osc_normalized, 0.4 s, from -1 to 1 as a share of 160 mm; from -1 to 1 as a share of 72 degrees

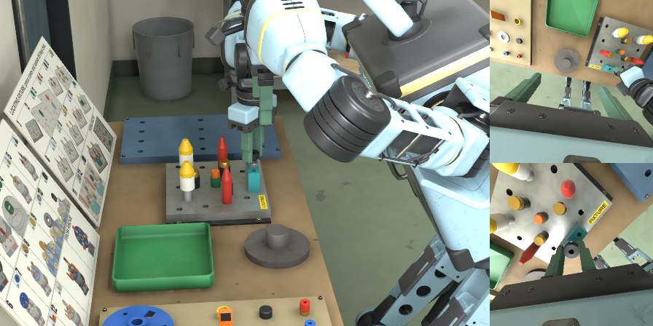R 398 -42 79, 1 0 -100, -64 -77 0, 27. L 401 162 281, 0 0 -100, 0 -100 0, 110. Base. Camera 541 1476 855, -7 -88 -46, -100 8 0

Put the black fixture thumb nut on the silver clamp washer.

[0.003, 0.000, -0.001, 0.001, 0.001, -0.647, 1.00, 0.000, 0.000, 0.000, 0.000, 0.000, 0.000, -1.00, 0.000, 0.000, 0.000]
